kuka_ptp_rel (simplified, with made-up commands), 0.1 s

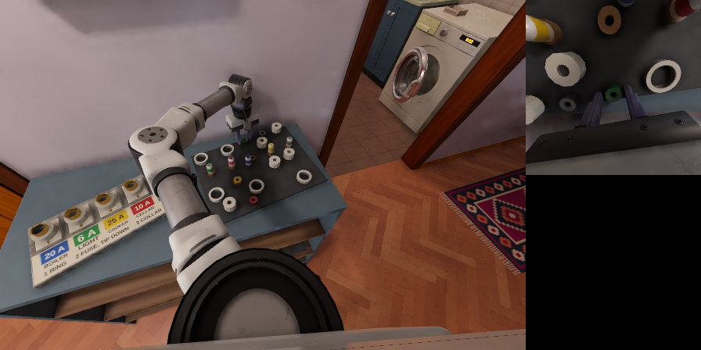R joints -37 89 99 69 88 82 122, 868 30 827, -1 0 -100, -44 90 1, 38. Torso joints 635. Base. Camera 244 -5 1418, 60 -4 -80, -6 -100 0

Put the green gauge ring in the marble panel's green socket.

PTP_REL {A1 0.23, A2 -0.03, A3 0.00, A4 -0.38, A5 -0.16, A6 0.23, A7 0.18}
GRIP(18.3)
